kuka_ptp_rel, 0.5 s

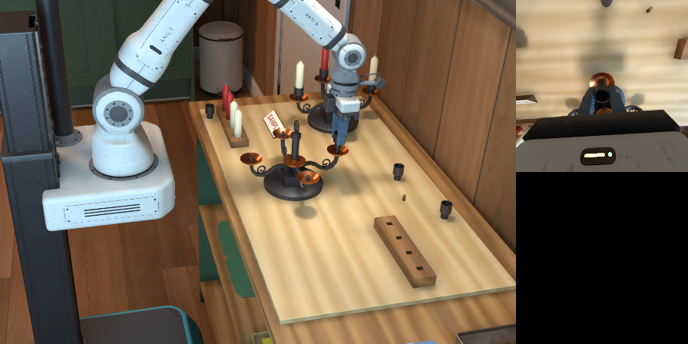R joints 5 30 102 0 49 -6, 585 -49 141, -2 0 -100, 0 -100 0, 26. Torso joints 489. Base. Camera -6 -1535 998, 22 83 -52, 97 -24 3

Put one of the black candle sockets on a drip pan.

PTP_REL {A1 0.04, A2 0.77, A3 0.42, A4 0.00, A5 -1.17, A6 -0.04}
GRIP(19.6)
